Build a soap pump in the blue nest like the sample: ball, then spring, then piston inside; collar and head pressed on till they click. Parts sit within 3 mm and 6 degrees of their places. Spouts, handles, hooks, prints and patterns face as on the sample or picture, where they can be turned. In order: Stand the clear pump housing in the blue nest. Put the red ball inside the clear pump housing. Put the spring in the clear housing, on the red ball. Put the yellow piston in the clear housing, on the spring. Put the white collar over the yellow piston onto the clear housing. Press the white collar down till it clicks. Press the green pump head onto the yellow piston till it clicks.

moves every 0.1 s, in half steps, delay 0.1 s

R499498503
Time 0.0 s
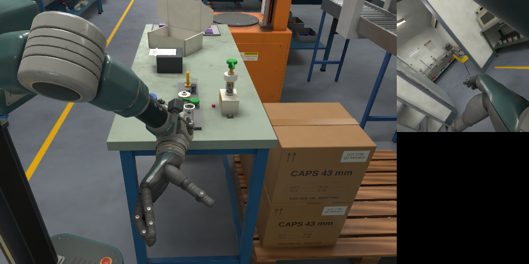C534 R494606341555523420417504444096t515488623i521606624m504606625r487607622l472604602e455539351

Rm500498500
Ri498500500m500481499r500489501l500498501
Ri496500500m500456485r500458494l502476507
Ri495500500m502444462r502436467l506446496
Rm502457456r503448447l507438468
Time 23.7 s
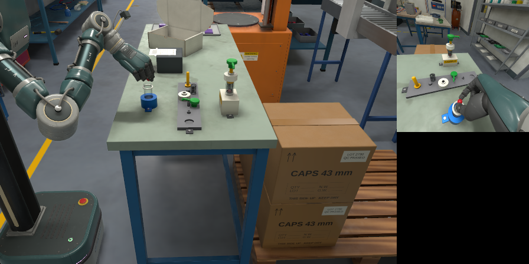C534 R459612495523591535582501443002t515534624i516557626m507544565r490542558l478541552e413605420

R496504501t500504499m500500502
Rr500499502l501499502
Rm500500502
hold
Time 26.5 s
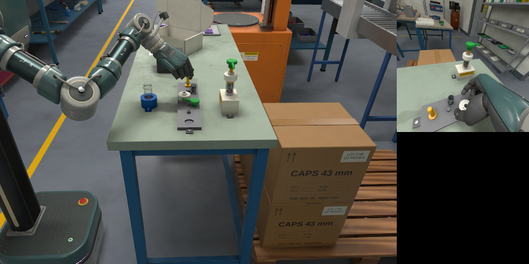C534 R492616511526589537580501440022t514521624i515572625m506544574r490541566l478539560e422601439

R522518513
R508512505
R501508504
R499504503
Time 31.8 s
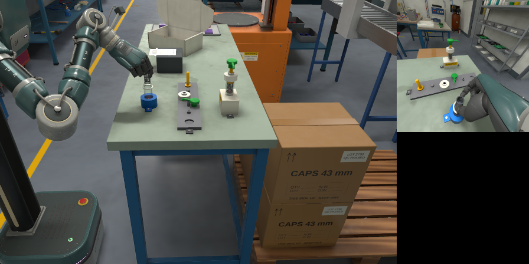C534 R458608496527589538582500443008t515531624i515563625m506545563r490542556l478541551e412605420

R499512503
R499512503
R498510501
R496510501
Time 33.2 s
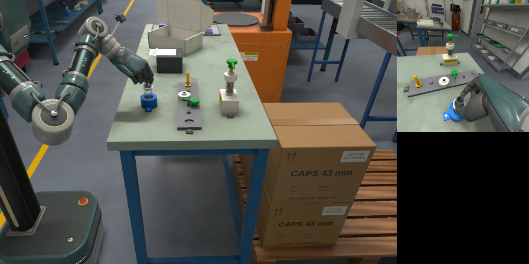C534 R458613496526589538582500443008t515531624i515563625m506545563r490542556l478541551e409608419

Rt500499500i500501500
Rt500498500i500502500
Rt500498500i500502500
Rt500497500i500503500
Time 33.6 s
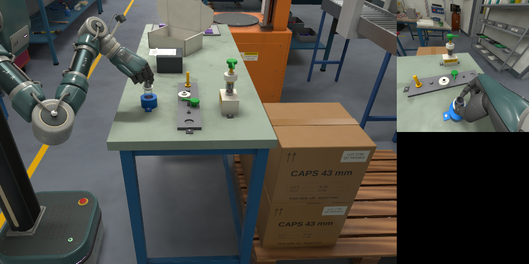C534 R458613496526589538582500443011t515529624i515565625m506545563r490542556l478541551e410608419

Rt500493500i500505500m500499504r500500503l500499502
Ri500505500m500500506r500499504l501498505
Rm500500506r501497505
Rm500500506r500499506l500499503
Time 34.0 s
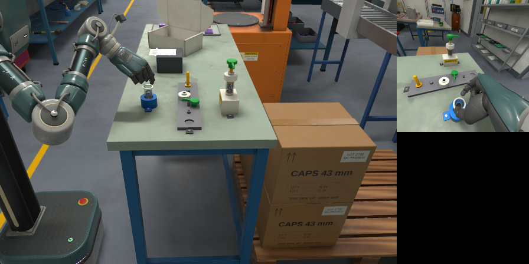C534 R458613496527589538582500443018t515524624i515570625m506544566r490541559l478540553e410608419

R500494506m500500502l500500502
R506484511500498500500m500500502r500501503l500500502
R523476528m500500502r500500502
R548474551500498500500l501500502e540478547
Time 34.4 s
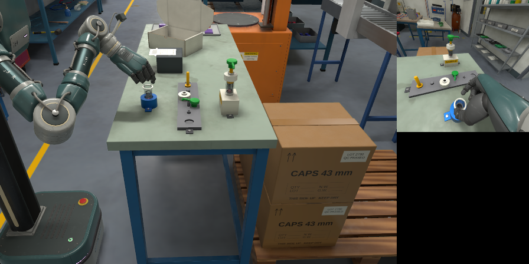C534 R459612496526589538582500443021t515522624i515572625m506544571r490540564l478539557e411607420

R568478571500498500500r500500501e549474565
R578486580500496500500m500500502e545474571
R579492582500496500500l500500501e537476574
R580496582501496497500m500499501e531474574
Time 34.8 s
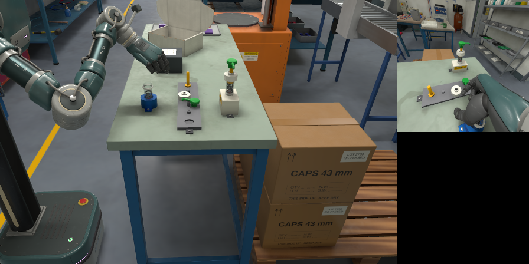C534 R471608509525589539583500445021t515522624i515572625m506544573r490540566l479539559e419603432

R575504577501496497500
R568510569
R551514554499498498500
R532514535
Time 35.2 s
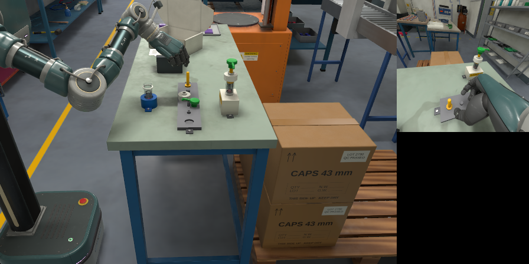C534 R487609525524589539585500447021t515522624i515572625m506543574r490540566l478539560e425598447

R515512518
R506508506
R501506502
hold
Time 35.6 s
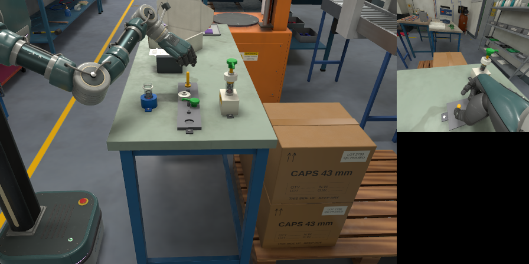C534 R492611529525589539585500448020t515522624i515572625m506543574r490540566l478539560e426597452

hold
hold
R498522501t500505500i500496500
R498542501
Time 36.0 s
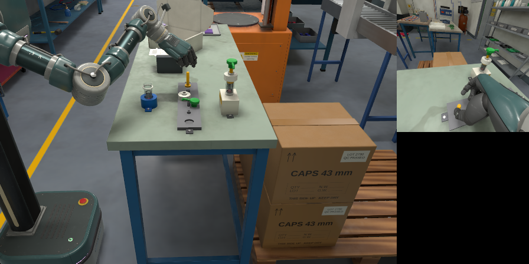C534 R492611529525588539585499448020t515522624i515572625m506543574r490540566l478539560e425597452

R497554499t500501500i500498500
R498548501t500504499i500496499l500500499e491516493
R496538501t500501500i500498500l501500500
R498524501t500503500i500497500
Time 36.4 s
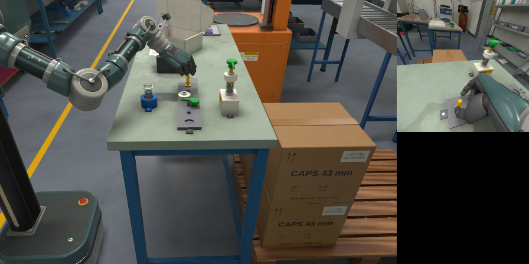C534 R492621529525588539585500448015t515526624i515568625m507543574r490540566l478539560e423601451

R498514501t500506499i500494499m500500498r500500498l500500498
R498508501t500499500i499500500m500500501r500500501l500500501
Rr500500501l500500501
Ri500503501r500500501l500500501
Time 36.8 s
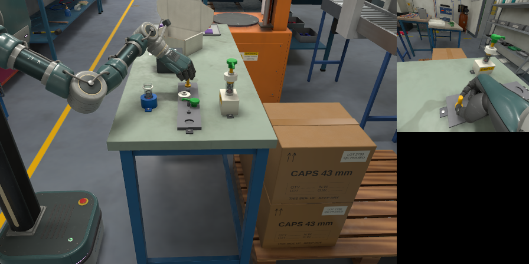C534 R492625529525588540585500448008t515530624i515563625m507543573r490540565l479539558e422603451

hold
hold
Rt500504500i500495500
hold
Rt500504500i500494500
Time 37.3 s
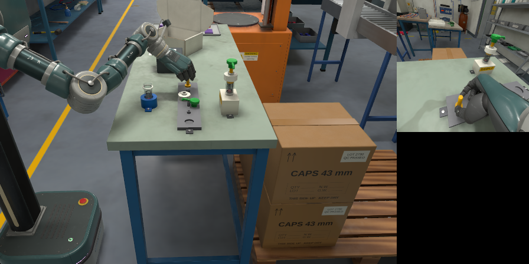C534 R492625529525588539585500448011t515528624i515565626m507543575r490540566l478539560e422603451

Rt500504500i501494500
Ri501494500
Rt500503500i501494500
Rt500503500i501494500
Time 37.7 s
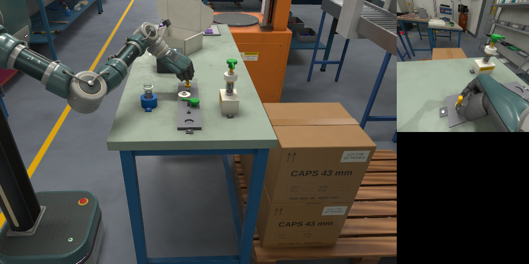C534 R492625529525588539585500448003t515532624i516558626m507543575r490540566l478539560e422603451

Rt499500500i500498499
Rt500505499i501494498m500500498r500500499l501500499
Rt501509497i501491496m500500497r500500497l501500497
Rt501512496i501489496m500500497
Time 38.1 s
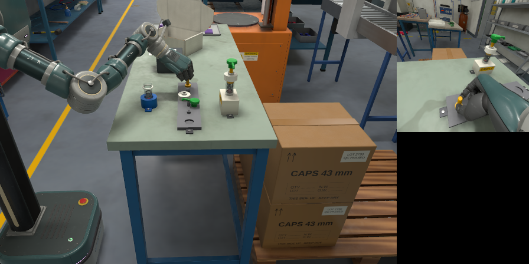C534 R492625529525588539585500448002t515532624i516555626m507543574r490540566l479539559e422603451

Rm500500497r500500497
R499494503t501512497i502489496m500500497r500500497l501500497
R499486503m500500497
R489470493m500500497r500500497
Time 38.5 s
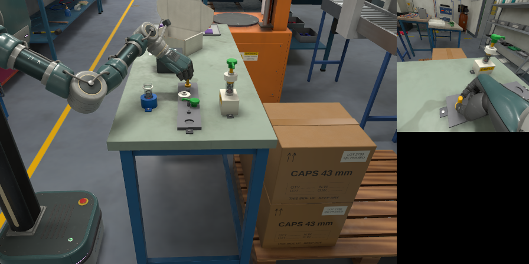C534 R492624529525588539585500448000t515534624i516555625m507543570r490540562l479539555e422603451

R472454476i502488496m500500497r500500497l500500498
R455446457
R439446443m500500497r500501497l500501498e497496444
R431450433501502502500e492498437
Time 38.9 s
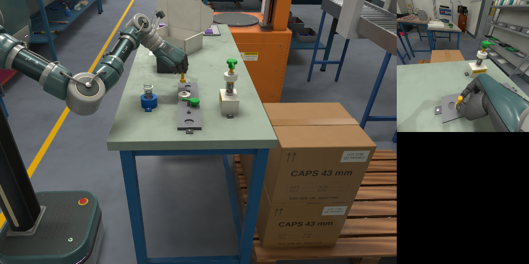C534 R486615523525588540585499447000t515534624i516555626m507543567r490540559l479539553e422602446

R428454430e488500436
R425460429500502500500m500501498r499501499l500501499e482502438
R423464428498502501500e479502437
R427470433e479502442
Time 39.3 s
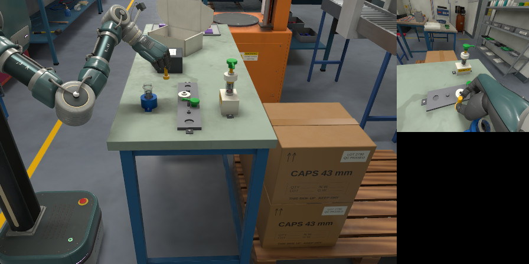C534 R471606508526588540584500446001t515534624i516555626m507544564r490541557l479541552e420602433

R436478440m500501499r500502499l500501499e477502449
R452488456e479504459
R466498472e483504472
R481506488e489504483
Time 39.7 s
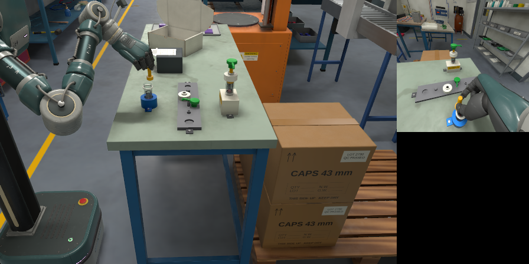C534 R460602497525588539584500446001t515534624i516555626m507545563r490543556l478542551e415602422

R492506495500502500500
R496504499
hold
hold
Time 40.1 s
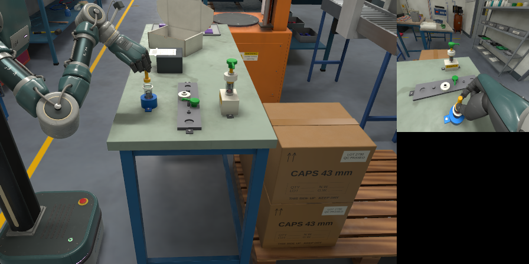C534 R458603495526588539584500445001t515534624i516555626m507545563r490543556l478542551e414603420

R499500503
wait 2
Rt503514495i503486494l500500501
R498504501t504522491i504478490m500499501r500500501
R500508500t504526489i504474487
R500510500t504526489i504474487m499500500
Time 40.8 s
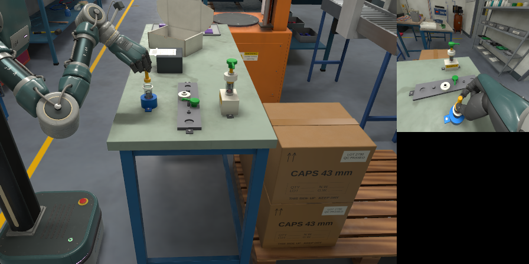C534 R458604496526588539584500445001t515534624i517555626m507545563r490543556l478542551e414603420

R498508501m500501499r500500499
R498510501
R498510501
R499510503
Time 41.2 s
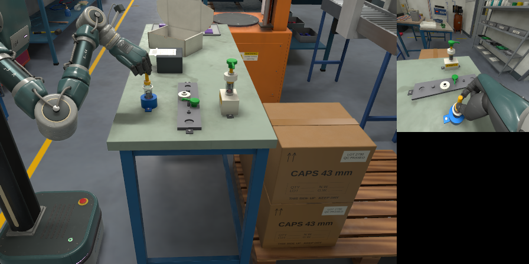C534 R459606495526588539584500445000t515535624i516555625m507545563r490543556l478542551e412604419

R497510503
R497512503
R496512501
R499512503
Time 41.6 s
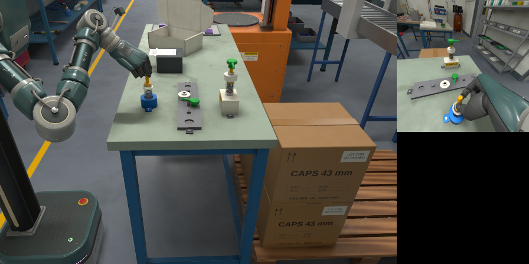C534 R459608495526588539584500445000t516535624i516555625m507546563r490543556l478542551e411605419

R499512503
R499512503
R496512501
R497510503
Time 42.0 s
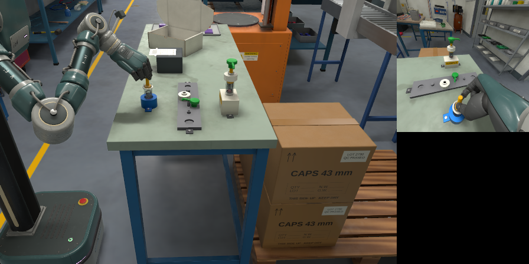C534 R459610495526588539584500445000t516535624i516555625m507546563r490543556l478542551e410606418

R499510503
R499512503
R498512501
R496512501
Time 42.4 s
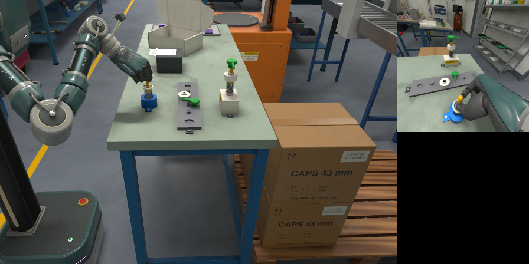C534 R459612495526588539584500445000t516535624i516555625m507546563r490543556l478542551e409607418

R497512503
R499512503
hold
hold
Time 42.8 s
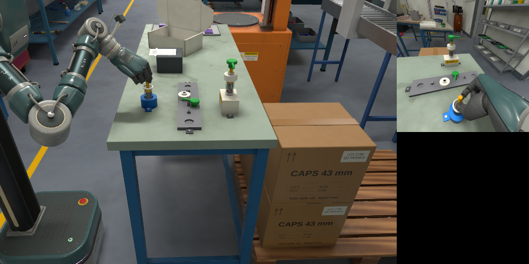C534 R459613495526588540584500445000t516535624i516555625m507546563r490543556l478542551e409608417

hold
hold
hold
R499508503t501513496i502486495
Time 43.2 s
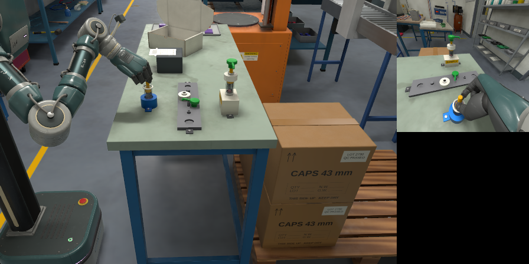C534 R459613495526588540584500445000t516535624i516555625m507546563r490543556l478542551e409608417

R499504503t500501500i500499500
R499500503t500499500i500501500
R499498503t500499500i500501500
Rt500498499i500502499
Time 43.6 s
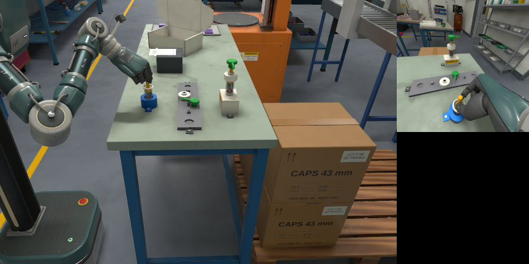C534 R459613495526588539584500445003t516533624i516556626m507546563r490543556l478542551e409608418

Rt500498500i500502500
Rt500492500i499511499m500498503r500500503l501498502
R496498501t499487501i499516500m500499504r500499504l500499503
Rt499483500i499519500m500499507r500497505l501498505
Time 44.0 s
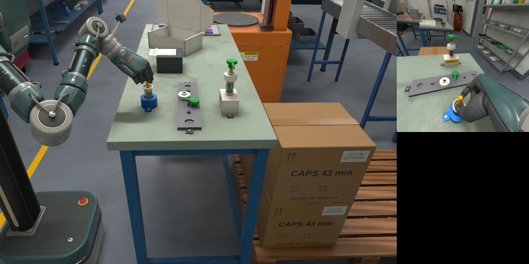C534 R459613495525588539584500445007t516530624i516559626m507545563r490543556l478541552e409608418

Rt499483500i499518500m500500504r500498506l500499503
Rt500490500i500511500m499500506r500500504l500500502
Rm499500505r500501503l500500502
Rr500500502
